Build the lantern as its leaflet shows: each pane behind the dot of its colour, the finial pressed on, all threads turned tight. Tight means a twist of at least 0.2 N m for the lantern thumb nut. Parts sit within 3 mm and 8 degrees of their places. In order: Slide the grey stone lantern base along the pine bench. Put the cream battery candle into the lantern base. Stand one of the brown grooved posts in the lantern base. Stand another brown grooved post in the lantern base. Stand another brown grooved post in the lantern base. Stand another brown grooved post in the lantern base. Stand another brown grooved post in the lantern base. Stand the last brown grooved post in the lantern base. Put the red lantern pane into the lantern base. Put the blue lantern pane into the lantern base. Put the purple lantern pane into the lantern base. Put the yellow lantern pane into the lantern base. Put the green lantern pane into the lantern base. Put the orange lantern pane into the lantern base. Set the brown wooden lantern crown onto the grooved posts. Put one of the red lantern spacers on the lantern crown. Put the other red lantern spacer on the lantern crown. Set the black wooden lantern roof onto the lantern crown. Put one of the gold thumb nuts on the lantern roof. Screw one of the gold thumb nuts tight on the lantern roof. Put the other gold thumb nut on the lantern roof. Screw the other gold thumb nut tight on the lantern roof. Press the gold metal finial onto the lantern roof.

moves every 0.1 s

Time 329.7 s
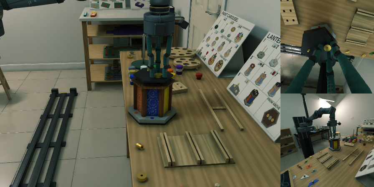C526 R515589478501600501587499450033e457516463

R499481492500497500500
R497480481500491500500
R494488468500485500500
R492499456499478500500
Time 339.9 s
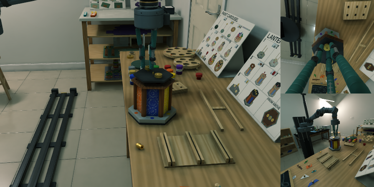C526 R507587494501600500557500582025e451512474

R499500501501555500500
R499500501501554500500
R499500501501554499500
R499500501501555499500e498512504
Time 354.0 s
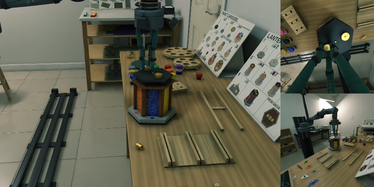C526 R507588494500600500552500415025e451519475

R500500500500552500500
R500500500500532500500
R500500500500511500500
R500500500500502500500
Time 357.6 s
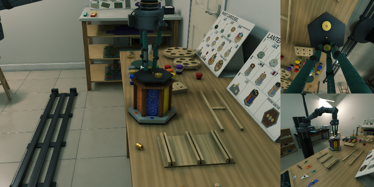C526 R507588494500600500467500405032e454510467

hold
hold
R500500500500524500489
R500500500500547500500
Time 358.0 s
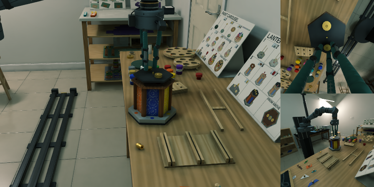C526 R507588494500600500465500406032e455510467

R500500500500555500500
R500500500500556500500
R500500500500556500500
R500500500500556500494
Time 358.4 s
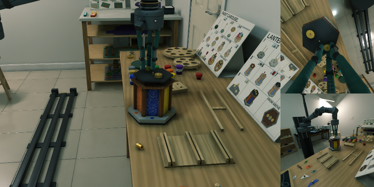C526 R507588494500600500404500472025e454510468

R500500500500556500500
R500500500500556500500
R499500500500556500500
R499500500500556500500
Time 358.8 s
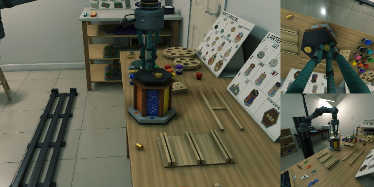C526 R507588494500600500416500554025e454509469

R499500500500556500500
R499500500500556500500
R499500500500556500500
R499500500501556500500
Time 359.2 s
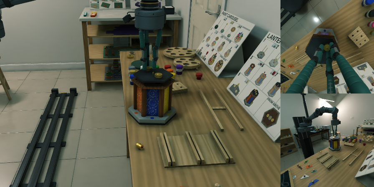C526 R507588494500600500485500599025e453509470

R499500500501556500500
R499500500500556500500
R499500500500556500500
R499500501500556500500e498508508
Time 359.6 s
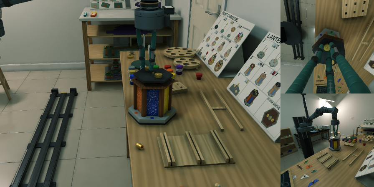C526 R507588494500600500564499577025e452509472

R499500501500555500500
R499500501500556500500
R499500501500556500500
R499500501500555500500
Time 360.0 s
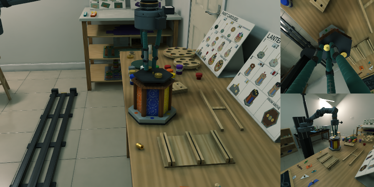C526 R507588494500600500600500503025e451513474

R499500501500555500500
R499500501500556500500
R500500501500556500500e500514503
R500500501500556500500
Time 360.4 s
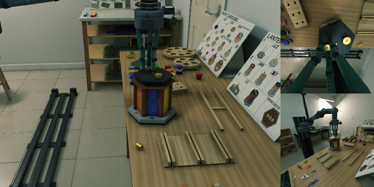C526 R507588494500600500569500428025e451517475

R500500501500556500500
R500500501501552500500
R500500500501532500500
R500500500500511500500
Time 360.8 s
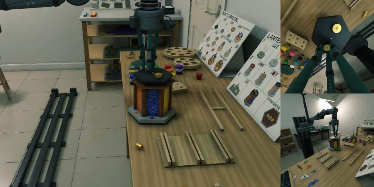C526 R507588494500600500507500400025e451521476

hold
R500500500500500500500
R500500500500496500510
R500500500500477500507
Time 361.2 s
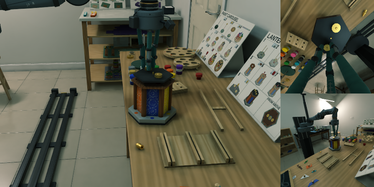C526 R507588494500600500507500400025e451521476

R500500500500456500500
R500500500500446500500
R500500500500444500500
R500500500500444500500e500493499
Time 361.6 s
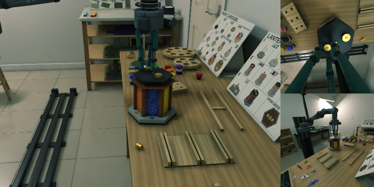C526 R507588494500600500573500432032e451517475

R500500500500444500500
R500500501500445500500
R500499500500445500500
R501499499500445500500
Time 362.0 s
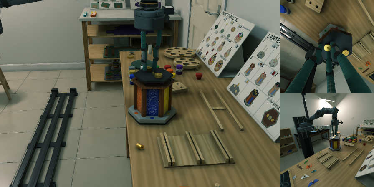C526 R507588494500600500600500509032e452513474

R501499500500444500500
R500500500501444500500
R500500500501445500500
R500500499500445500500
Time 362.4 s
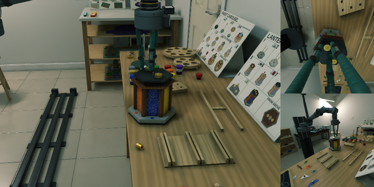C526 R507588494500600500559500581032e452509472

R500500500500444500500
R500500500500444500500
R500500500500444501500
R500500500500444501500
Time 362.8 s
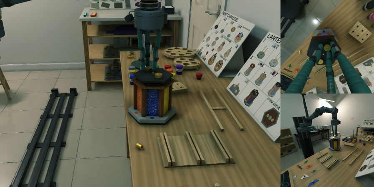C526 R507588494500600500479500598032e453509470

R500500500500444500500
R499500500500445500500
R499500501500445500500
R500500500500445500500
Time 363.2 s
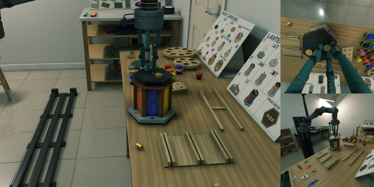C526 R507588494500600500413500549032e454509469

R501500500500444500500
R501500500500444500500
R500500500500444500500
R499500500500444500500
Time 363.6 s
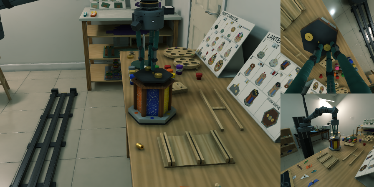C526 R507588494500600500406500467032e454510467

R499500500500445500500
R500500500500445500500
R500500500500448500500
R500500500499467500500
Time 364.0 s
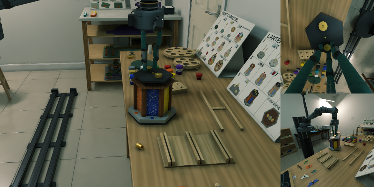C526 R507588494500600500460501409032e454510467

hold
R500500500500498500500
hold
hold
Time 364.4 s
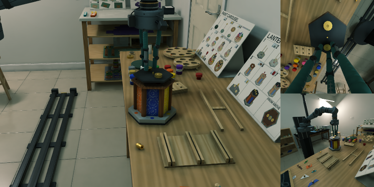C526 R507588494500600500470500405032e454510467

R500500500500504500480
R500500500500522500500
R500500500500540500500
R500500500500548500500
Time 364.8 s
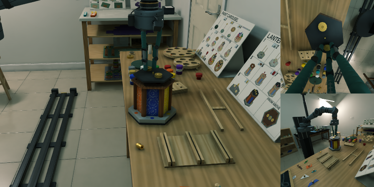C526 R507588494500600500442500419026e454510467

R499501501500549500500
R499503501500550500500
R500504501501550500500
R500506501501550500500
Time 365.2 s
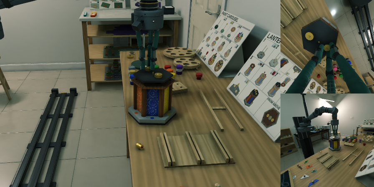C526 R507588494501600500402501481024e454509468

R500506501500549501500
R500505501500549501500
R500505501500550501500
R500505500501550500500
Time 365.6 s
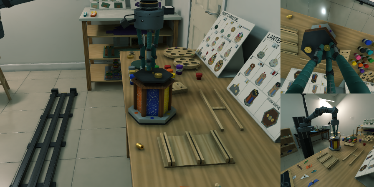C526 R507588494500600500415501553024e454509469

R500505500501550500500
R500504500500550501500
R500505500500549501500
R500505500500550500500
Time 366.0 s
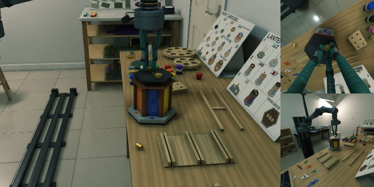C526 R507588494501600500474500596024e453509470

R500505500500550500500
R500505500500549501500
R499505500500549501500
R499505500500550500500
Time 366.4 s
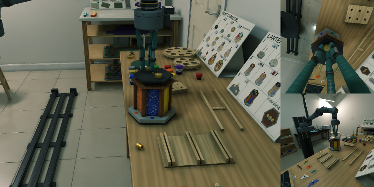C526 R507588494501600500547500589024e453509471

R499504500501550500500
R499505500501550501500
R499505500500550501500
R499505500500549501500
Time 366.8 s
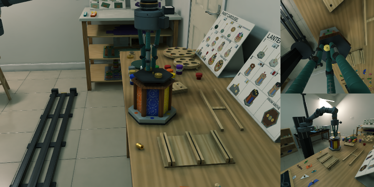C526 R507588494501600500594499534024e452510473

R499505500500539501500
R500500501500488500500
R500500501
hold
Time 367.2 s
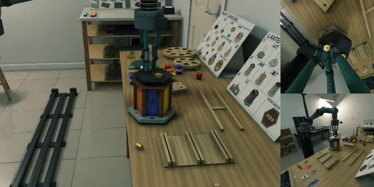C526 R507589494501600500597499526024e452510473

hold
hold
R500501501500503500500
R500502501500514500500
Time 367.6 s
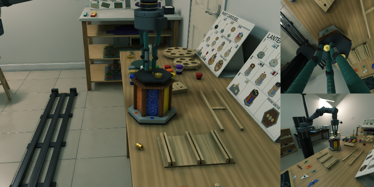C526 R507589494501600500597499523024e452510473

R500504501500525500500
R500505501500530500500
R500505501501530500500
R500505501501529501500
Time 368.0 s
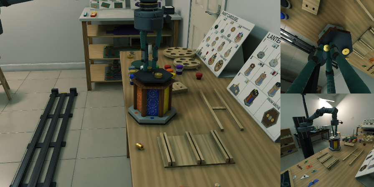C526 R507589494501600500599499484025e451511474

R500504501500525501500
R500504501500516500500
hold
R501504502
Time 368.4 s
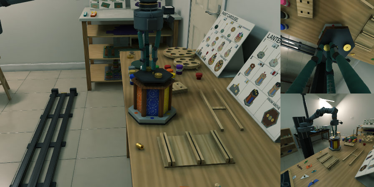C526 R507589494501600500594499466024e451512474

hold
hold
R501504501500505500500
R501504501500516500500
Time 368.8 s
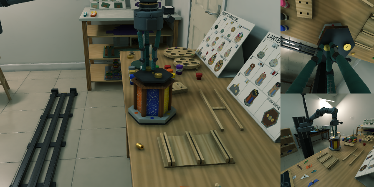C526 R507589494501600500592499462025e451512474

R501504501500526500500
R502504501500530500500
R501504501500531501500
R501504500501530501500
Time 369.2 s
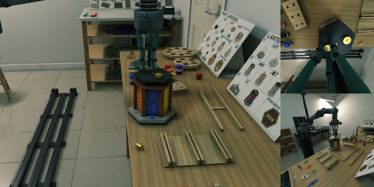C526 R507589494501600499570499429025e451514475

R500504500501525500500
R500504501500516500500
hold
hold
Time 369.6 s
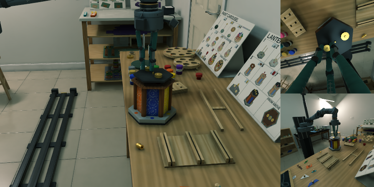C526 R507589494501600499556499417024e451515475

R501501501500500500500
hold
hold
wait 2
R500500500
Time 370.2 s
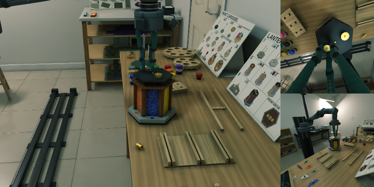C526 R507589494501600499557499418024e451515475

hold
hold
hold
R500500500500500500510
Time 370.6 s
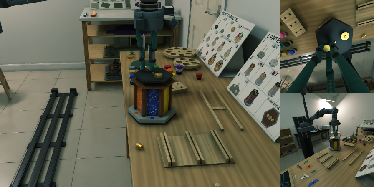C526 R507589494501600499557499418024e451515475

R500500500500500500508
hold
hold
R500497500
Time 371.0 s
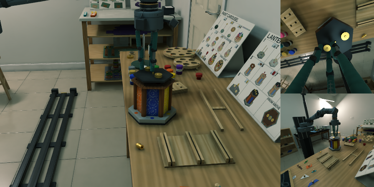C526 R507589494501600499557499418033e451515475

R499490499501501500500
R499483498501496500500
R499479496500485500500
R498478493499474501500
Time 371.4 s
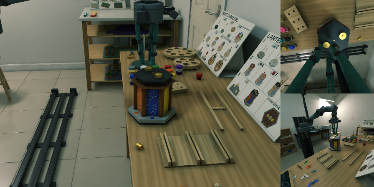C526 R507583493501600500564499424033e451510474

R498480488499464501500
R497483481499458501500
R495487474500457502500
R495492467500457502500
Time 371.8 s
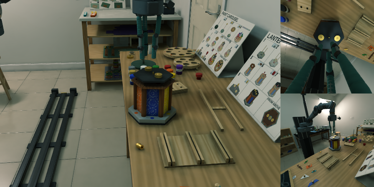C526 R505575483500600499598500480033e450501468

R495498462500457501500
R494503459499457501500
R493509457499456501500
R493515457499456501500
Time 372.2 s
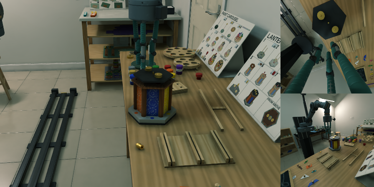C526 R503576468500600498593501537033e447492457

R494521457500457501500
R494526459500457501500
R494530462499457501500
R494534466499456501500
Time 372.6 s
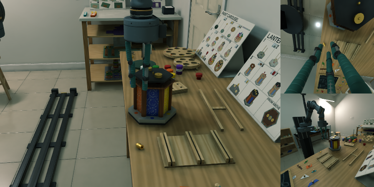C526 R500589448500600497543503590033e447489447

R495537470500456501500
R496540474500457500500
R497541479500458500500
R498540484500459500500
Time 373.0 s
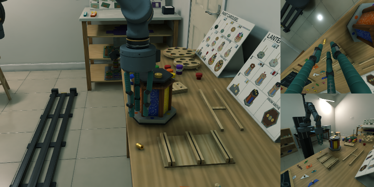C526 R499607437501600498480503598033e452494439

R498538488500463500500
R499533491500468500500
R499527494500474500500
R499521497500481499500
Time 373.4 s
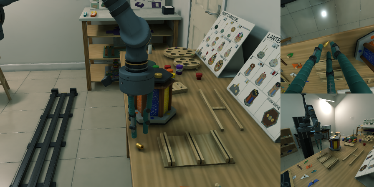C526 R498621434502600498439502579033e458502435

R500515499500490499500
R500509500
hold
R500501500
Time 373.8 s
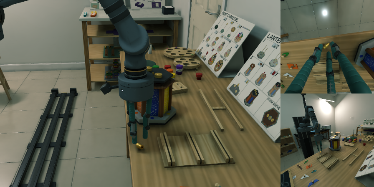C526 R498624433502600498435503576033e459505434

hold
hold
R501508501499500500497
R501516501
R501517501
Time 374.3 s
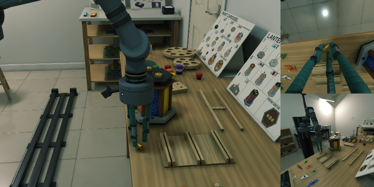C526 R499629434502600498435503576030e461508435

R501512500
R500507500
hold
hold
hold
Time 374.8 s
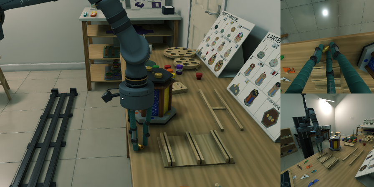C526 R499631434502600498435503576030e462510435

R500499499500500500484
hold
R500499499
hold
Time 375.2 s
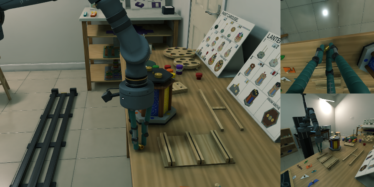C526 R499631433502600498435503576021e462510435

hold
R500499500
R500494500501501500500
R500489500504503499490
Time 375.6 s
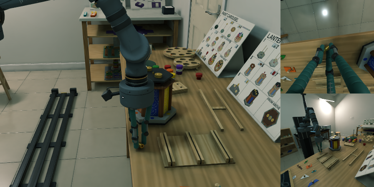C526 R499629434503600499436503577020e461509435

R500489501510508497500
R501492500516512495500
R502493498520515495500
R503493497522516496500e496502462
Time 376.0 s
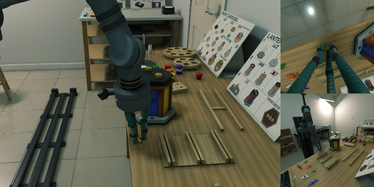C526 R499626434510597521451487586020e459505424

R505494497524516497500e494508462
R506495498524515497500e496514461
R506496496524515498500
R506496495525515499500
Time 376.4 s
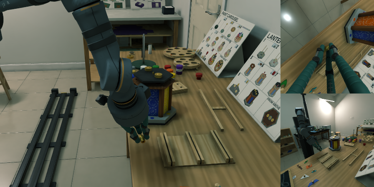C526 R501624432521584550470457585020e458510408

R505497495526514501500
R505498495525513502500
R504499496525512503500
R504500497526511504500
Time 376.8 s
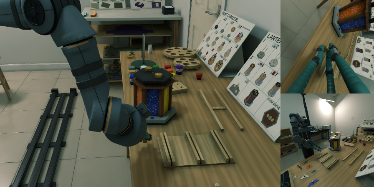C526 R503623431528565570486430570020e457523392

R503502496526510505500
R502503496526509506500
R502503497524507506500
R502503499520505505500
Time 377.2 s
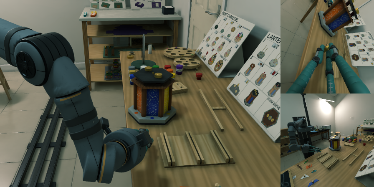C526 R504624429533535588502407537020e454545381

R501504500516504505500
R500504500513503504500
R500505499508502502500
R500507499
